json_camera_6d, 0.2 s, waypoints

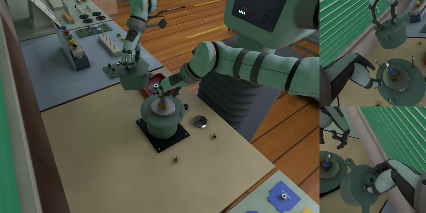R -94 -148 689, -2 69 73, -49 63 -60, 27, tips 14 20 104, 19 60 105, 4 60 105. L 28 -36 655, -4 52 86, 98 -16 15, 19, tips 13 -17 104, 13 -61 105, 5 -37 62. Base. Camera 686, 2 -69 -73
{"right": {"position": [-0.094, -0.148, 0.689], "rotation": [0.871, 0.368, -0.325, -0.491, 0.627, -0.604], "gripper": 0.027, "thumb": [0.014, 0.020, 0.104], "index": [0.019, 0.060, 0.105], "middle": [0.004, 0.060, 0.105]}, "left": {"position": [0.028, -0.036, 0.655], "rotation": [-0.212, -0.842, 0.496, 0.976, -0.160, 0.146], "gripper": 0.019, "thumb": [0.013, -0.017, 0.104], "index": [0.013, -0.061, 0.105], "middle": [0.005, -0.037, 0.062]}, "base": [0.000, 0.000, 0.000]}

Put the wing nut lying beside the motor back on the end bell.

{"right": {"position": [-0.057, -0.156, 0.649], "rotation": [0.875, 0.362, -0.320, -0.483, 0.631, -0.607], "gripper": 0.012, "thumb": [0.016, 0.046, 0.094], "index": [0.018, 0.047, 0.101], "middle": [0.004, 0.047, 0.100]}, "left": {"position": [0.039, 0.015, 0.657], "rotation": [-0.205, -0.814, 0.543, 0.978, -0.148, 0.147], "gripper": 0.016, "thumb": [0.013, -0.019, 0.105], "index": [0.013, -0.058, 0.106], "middle": [0.006, -0.037, 0.062]}, "base": [0.000, 0.000, 0.000]}
